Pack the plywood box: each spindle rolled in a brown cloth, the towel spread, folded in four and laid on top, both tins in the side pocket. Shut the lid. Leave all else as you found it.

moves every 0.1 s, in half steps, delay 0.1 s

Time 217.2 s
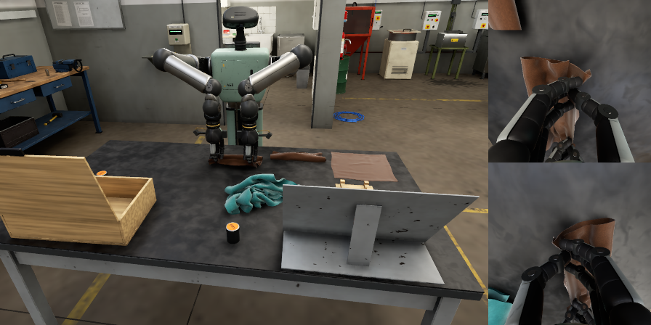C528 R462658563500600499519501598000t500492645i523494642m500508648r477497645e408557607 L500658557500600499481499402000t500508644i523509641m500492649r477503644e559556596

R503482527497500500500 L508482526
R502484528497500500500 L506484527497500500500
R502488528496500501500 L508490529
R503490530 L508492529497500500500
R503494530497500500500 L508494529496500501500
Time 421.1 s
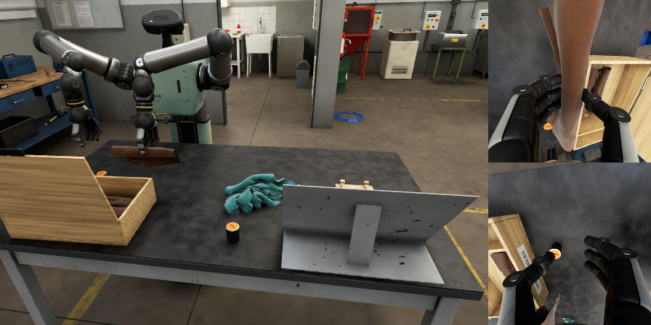C528 R332626543500600499517501599047t500467645i523531647m500531647r477531647e287536600 L402625511496595469487469406023t500524644i523483646m500484647r477483647e474536548

B509497500
B508497500
B508497500
B507497500
B505498500
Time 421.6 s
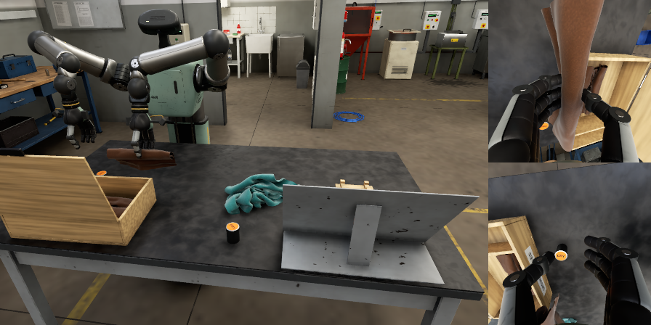C528 R329626538500600499517501599047t500467645i523531647m500531647r477531647e284536596 L399625507496595469487469406023t500524644i523483646m500484647r477483647e472536544

B504498500
B503499500
hold
B501500500
B502499500
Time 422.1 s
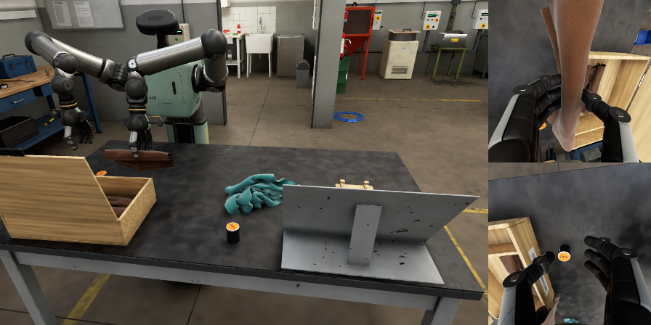C528 R328626537500600499517501599047t500467645i523531647m500531647r477531647e284536595 L398625505496595469487469406023t500524644i523483646m500484647r477483647e471536543

B503498500
B505498500
B506498500
B507497500
B508497500
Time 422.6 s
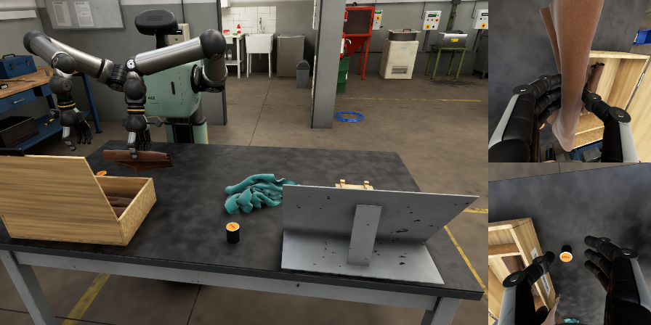C528 R327626535500600499517501599047t500467645i523531647m500531647r477531647e283536593 L397625504496595469487469406023t500524644i523483646m500484647r477483647e470536541

B509496500
B509496500
B510496501
B510496500
B509496500
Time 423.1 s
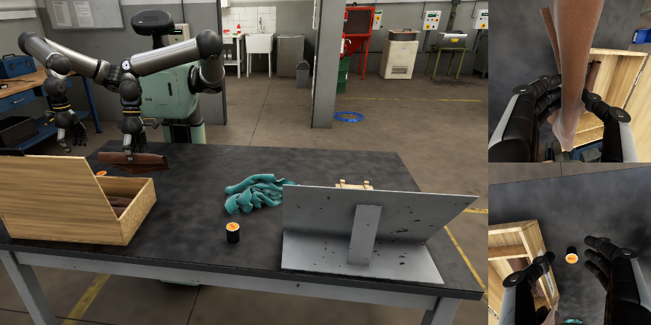C528 R324626530500600499517501599047t500467645i523531647m500531647r477531647e279536587 L394625499496595469488469406023t500524644i523483646m500484647r477483647e467536535

B508497500
B508497500
B507497500
B506498500
B504499500
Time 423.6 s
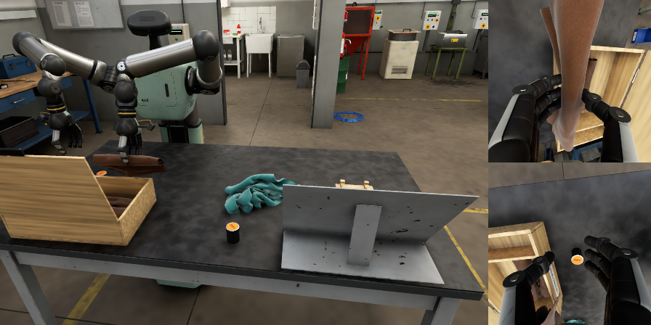C528 R322626526500600499517501599047t500467645i523531647m500531647r477531647e277536584 L392625495496595469488469406023t500524644i523483646m500484647r477483647e464536532

B503499500
hold
B501499500
B503499500
B505498500
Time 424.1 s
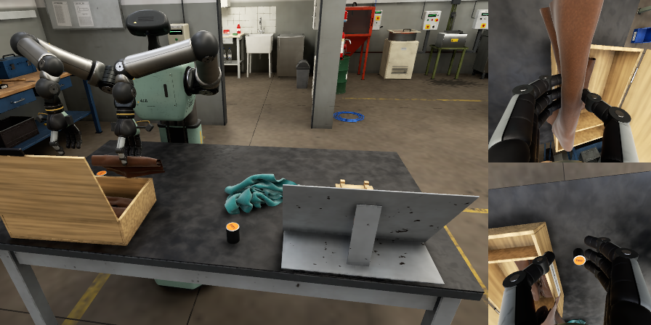C528 R321626525500600499517501599047t500467645i523531647m500531647r477531647e276536583 L391625494496595469488469406023t500524644i523483646m500484647r477483647e464536531

B507497500
B508496500
B508497500
B508497500
B506498500
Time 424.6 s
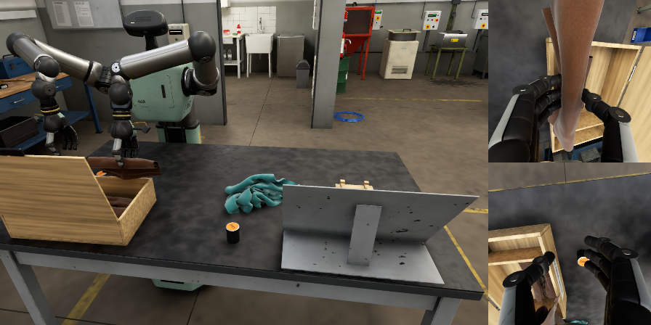C528 R319626521500600499517500599047t500467645i523531647m500531647r477531647e274536579 L389625490496595469488469406023t500524644i523483646m500484647r477483647e461536527

hold
hold
hold
hold
hold
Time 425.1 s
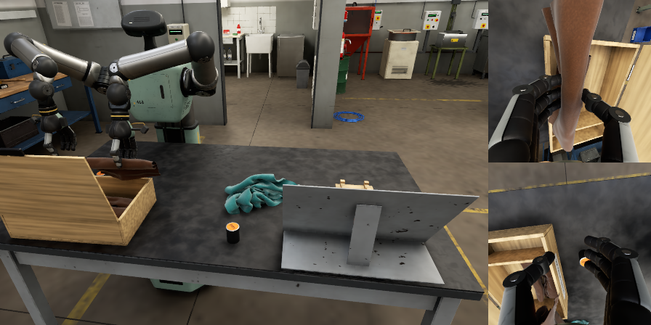C528 R318626521500600499517501599047t500467645i523531647m500531647r477531647e274536578 L389625489496595469488469406023t500524644i523483646m500484647r477483647e461536526

hold
hold
hold
hold
hold
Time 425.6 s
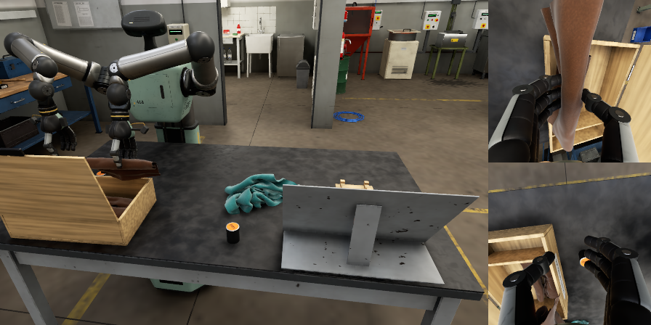C528 R318626520500600499517501599047t500467645i523531647m500531647r477531647e274536578 L389625489496595469488469406023t500524644i523483646m500484647r477483647e461536526

hold
hold
hold
L496494496
L491496487e482494501
L484498477e473496501
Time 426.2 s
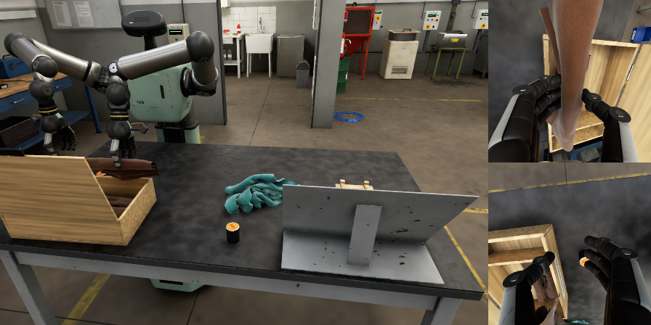C528 R318626520500600499517501599047t500467645i523531647m500531647r477531647e274536578 L387625488496595469488469406023t500524644i523483646m500484647r477483647e459536526

L477498467e468504495
L472498458499500501500e464512490
L468498451e455514490
L466500449497500500500e451516491
L466500449496500501500e448516491
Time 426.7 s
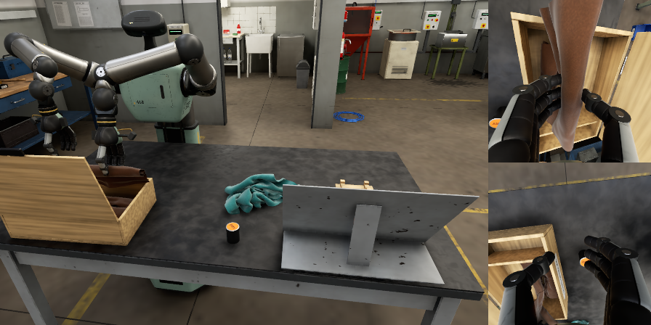C528 R318626520500600499517501599047t500467645i523531647m500531647r477531647e274536578 L379626475496595469488469406023t500524644i523483646m500484647r477483647e449538525

L465506451496500501500e448520491
L466514452496500501500e448526491
L466520458496500501500e448532491
L467526459496500501500e448534491
L470532462494500503500e451536491
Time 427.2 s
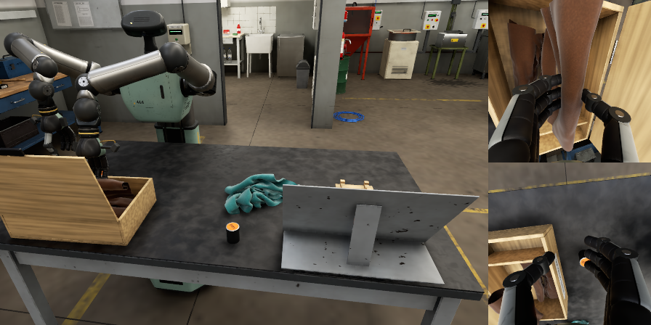C528 R318626520500600499517501599047t500467645i523531647m500531647r477531647e274536578 L369632462496594467488467407023t500524644i523483647m500484647r477483647e435545522

L474536467
L482544475496500501500
L489550483496500501500
L498556489496500501500
L500554492
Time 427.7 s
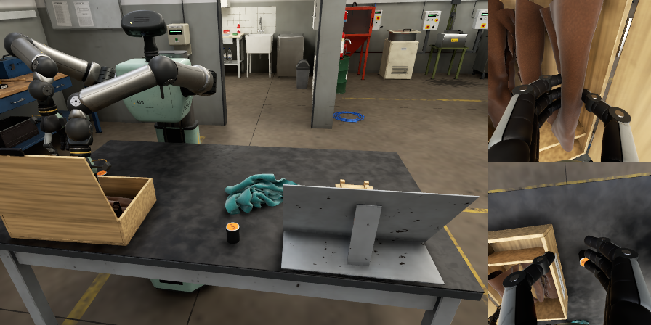C528 R318626520500600499517501599047t500467645i523531647m500531647r477531647e274536578 L364644455495593464488464407023t500524644i523483646m500484647r477483647e428553521

L502548496
L503538500500500500500
L501526501
L501516501
L503504503
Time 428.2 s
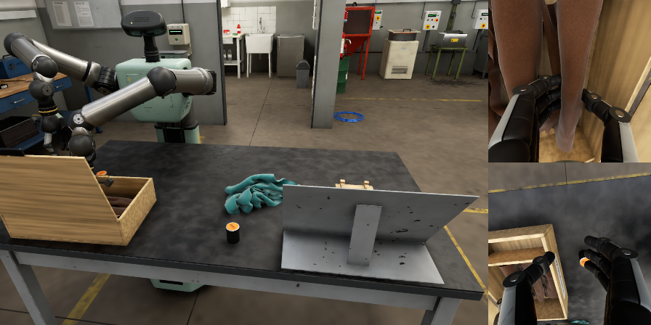C528 R318626520500600499517501599047t500467645i523531647m500531647r477531647e274536578 L364657454495593464488464408023t500524644i523483647m500484647r477483647e426562519

hold
L503494503
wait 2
L503496506503500500500
L504498507507500499500
L503500509508500500500
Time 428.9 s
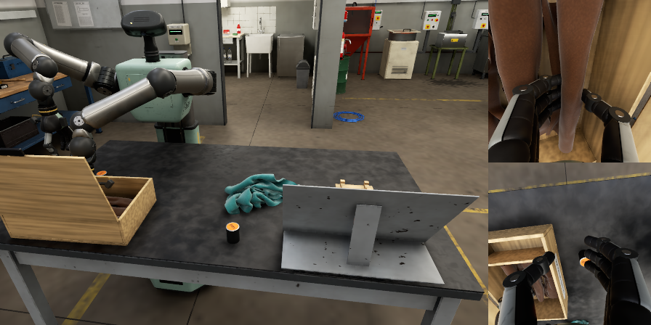C528 R318626520500600499517501599047t500467645i523531647m500531647r477531647e274536578 L364657454495594465488465407023t500524644i523483647m500484647r477483647e426563519

L503502509508500500500
L504500507508500500500
L504500510509500497500
L504500510509500497500
L502500511508500500500
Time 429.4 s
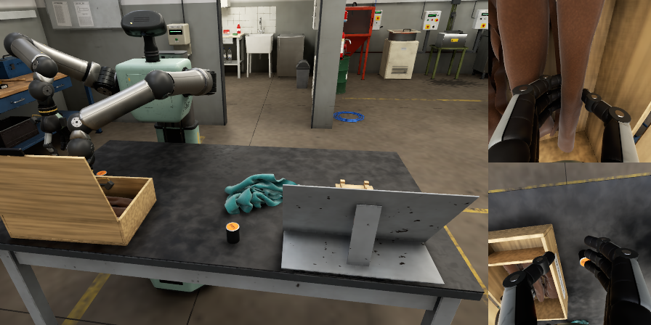C528 R318626520500600499517501599047t500467645i523531647m500531647r477531647e274536578 L364659456497596474487474404023t500524644i523483647m500484647r477483647e422565519

L504502510508500500500
L504502510508500500500
L504502510507500499500
L502502511507500499500
L502504511507500499500
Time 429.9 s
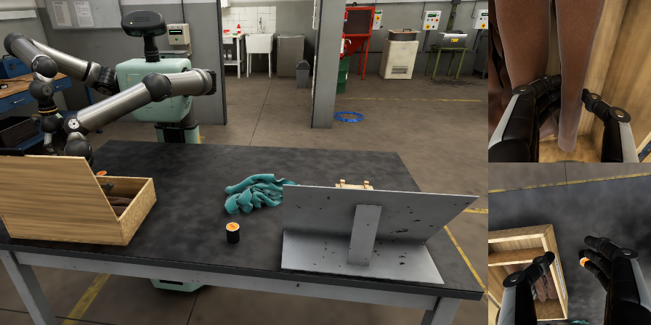C528 R318626520500600499517501599047t500467645i523531647m500531647r477531647e274536578 L364661457498598482487481403023t500524644i523483646m500484646r477484647e419568520

L504504510506500500500
L504506510506500500500
L503508509506500500500
L503494503499500501500
hold
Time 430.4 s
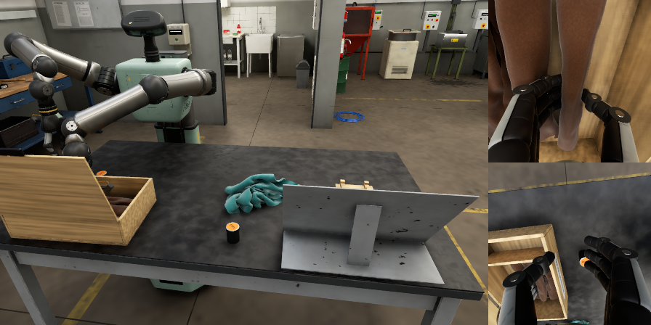C528 R318626521500600499517501599047t500467645i523531647m500531647r477531647e274536578 L364662458498599487487487402023t500524644i523484646m500484646r477484646e418569520

L504494502497500500500
hold
hold
hold
L503498503500500500500t500472488i500514494
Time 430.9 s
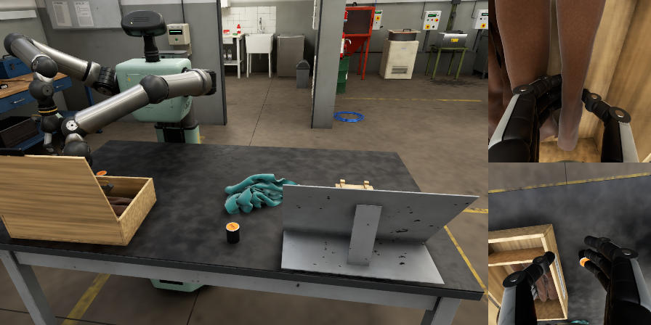C528 R318626520500600499517501599047t500467645i523531647m500531647r477531647e274536578 L364661458498599486487486402023t500524644i523483646m500484646r477484646e418569520

Lt500481493i500507497m500507497r500507497
Lt500496498i500496499m500495499r500495499
L503498503t500505500i500489500m500488500r500488500
Lt500507500i500488500m500487500r500487500
Lt500508501i500488501m500488501r500488501
